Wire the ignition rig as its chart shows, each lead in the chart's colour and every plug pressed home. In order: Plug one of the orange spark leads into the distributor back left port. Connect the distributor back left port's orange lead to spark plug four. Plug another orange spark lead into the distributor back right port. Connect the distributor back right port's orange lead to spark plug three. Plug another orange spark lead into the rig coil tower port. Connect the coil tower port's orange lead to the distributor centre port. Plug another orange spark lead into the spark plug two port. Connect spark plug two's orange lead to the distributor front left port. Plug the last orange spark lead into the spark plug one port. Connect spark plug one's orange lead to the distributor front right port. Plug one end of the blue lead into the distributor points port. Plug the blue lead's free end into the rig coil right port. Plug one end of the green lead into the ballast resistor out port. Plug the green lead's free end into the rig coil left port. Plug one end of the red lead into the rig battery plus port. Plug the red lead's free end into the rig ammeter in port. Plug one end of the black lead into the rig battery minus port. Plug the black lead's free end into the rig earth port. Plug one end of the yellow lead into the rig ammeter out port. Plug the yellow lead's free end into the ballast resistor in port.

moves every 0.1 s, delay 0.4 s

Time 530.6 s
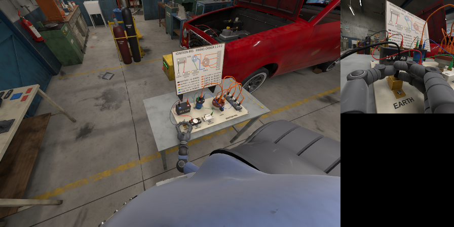C552 R530707393510491599599492490000t500486660i515502656m485514662e602679244

R499493502495501483500t500501500m500496500
R498494502495501484500m500495500
R498494503495501484500e506499510
R498494504495501483500e505499511
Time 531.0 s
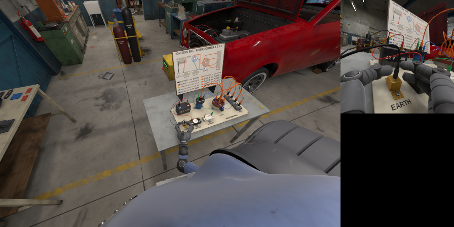C552 R530705393509493599598482490020t500478659i515517659m485524660e604678244

R498495505496501484500e502500510
R498497502498501491500
hold
hold
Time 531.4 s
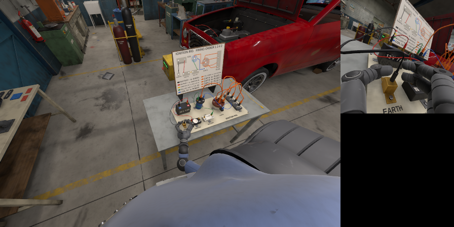C552 R530703394509498600590458491019t500479659i515519660m485520660e606677247

R500499499500500500500
Ri500501500
hold
hold
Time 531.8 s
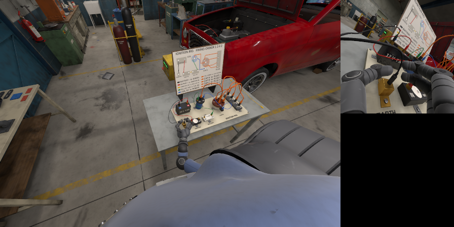C552 R529702396510500599583445491018t500479659i515519660m485520660e606678249

hold
hold
Rt500504500i500496500m500496500
R500498499t500505500i500495500m500495500
Ri500495500m500495500
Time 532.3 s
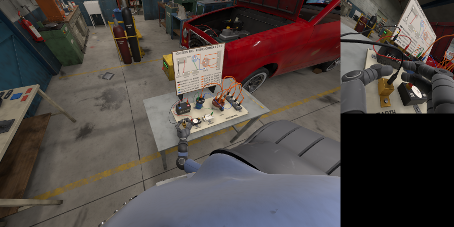C552 R529702396510500599583445491019t500479659i515520660m485520660e606678250

R500499499t500504500i500495500m500495500
Rt500503500i500495500m500495500
Rt500500499i500495500m500495500
Rt500498500i500495500m500495500
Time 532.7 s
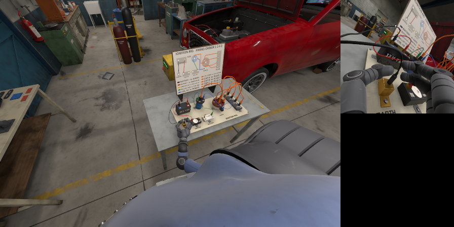C552 R529702396510500599583445491013t500482659i515518660m485517660e606678250

Rt500498500i500494500m500495500
Ri500494499m500495500
Ri500494500m500501500
Ri500494499m500501499
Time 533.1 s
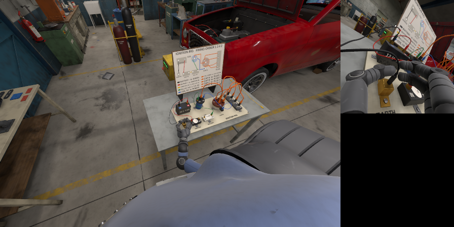C552 R529702396510500599583445491005t500485659i515513661m485511660e606678250

Rt500507497i500495497m500494497
Rt500513493i500492494m500489495
Rt500518489i500488491m500485492
Rt500515491i500489493m500486492
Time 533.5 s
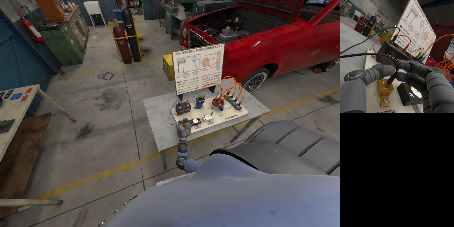C552 R529702396510500599583445491002t500483659i515507661m485508661e606677250

hold
Rt500513492i500491495m500485492
hold
hold
